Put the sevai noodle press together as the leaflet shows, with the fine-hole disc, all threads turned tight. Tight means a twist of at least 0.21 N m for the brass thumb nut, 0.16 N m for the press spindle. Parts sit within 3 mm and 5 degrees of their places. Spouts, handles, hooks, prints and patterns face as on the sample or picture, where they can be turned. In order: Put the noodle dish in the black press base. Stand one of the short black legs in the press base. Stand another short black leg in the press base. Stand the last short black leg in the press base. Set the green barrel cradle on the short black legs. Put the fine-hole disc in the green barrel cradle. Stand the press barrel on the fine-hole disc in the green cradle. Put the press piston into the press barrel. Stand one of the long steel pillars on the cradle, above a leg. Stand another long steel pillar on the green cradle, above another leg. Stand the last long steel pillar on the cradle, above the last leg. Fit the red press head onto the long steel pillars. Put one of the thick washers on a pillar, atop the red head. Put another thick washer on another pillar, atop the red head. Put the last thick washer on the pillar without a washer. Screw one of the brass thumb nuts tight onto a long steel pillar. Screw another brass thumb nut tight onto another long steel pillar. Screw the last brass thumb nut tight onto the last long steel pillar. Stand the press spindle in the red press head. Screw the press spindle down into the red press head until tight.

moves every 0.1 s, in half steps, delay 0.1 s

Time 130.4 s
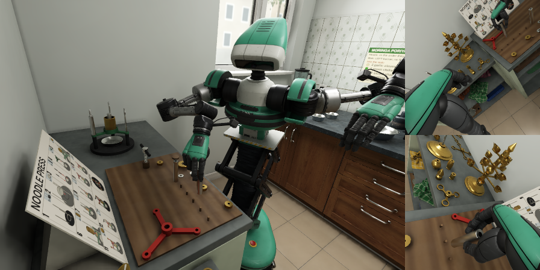C523 R498595389499600501475500403013t515532624i524559625m506559626r490541557l478541552e458568484 L612556375501600500590499543096t515512623i521394624m504394625r487393622l472396602e681532447

R423448585
R422456586r500501499e456476595
R422458586
R420458587
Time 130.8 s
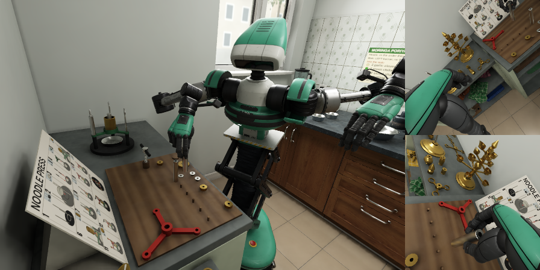C523 R483585406499600500475500403013t515532624i524559625m506559626r490542556l478542551e450564503 L612556375501600500590499543096t515512623i521394624m504394625r487393622l472396602e681532447

R420460587
R418458588
R421458589
R421458589
